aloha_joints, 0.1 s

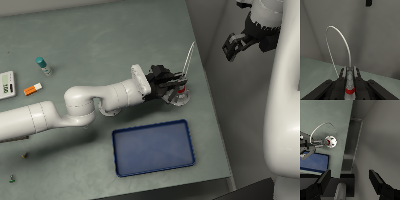R joints 33 22 67 84 -21 87 -147, 470 -414 283, 0 0 -100, 0 -100 0, 85. L joints 2 77 -70 88 -58 0 133, 523 -261 129, 9 -94 -32, -100 -9 0, 13. Camera 196 -62 886, 36 -12 -93, -34 -94 -1
[0.028, 1.347, -1.222, 1.530, -1.005, 0.005, 2.324, 0.15, 0.574, 0.392, 1.163, 1.468, -0.359, 1.514, -2.561, 1.00]

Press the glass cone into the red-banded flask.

[0.026, 1.346, -1.221, 1.531, -1.004, 0.007, 2.324, 0.50, 0.574, 0.392, 1.163, 1.468, -0.359, 1.514, -2.561, 1.00]
